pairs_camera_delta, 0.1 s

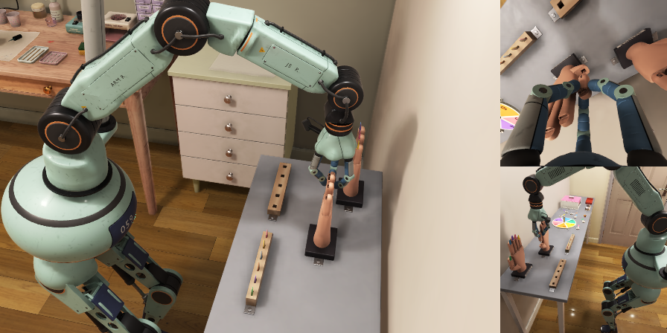R 193 32 1164, 0 77 64, 97 -14 18, 16, tips 0 -15 145, 14 8 146, -15 9 146. Base. Camera 938, 1 -77 -64

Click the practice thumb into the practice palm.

position x=-1 y=+3 z=+4 grip=-15 thumb thumb_x=+0 thumb_y=+9 thumb_z=-4 index index_x=-13 index_y=-5 index_z=-7 middle middle_x=+12 middle_y=-7 middle_z=-7
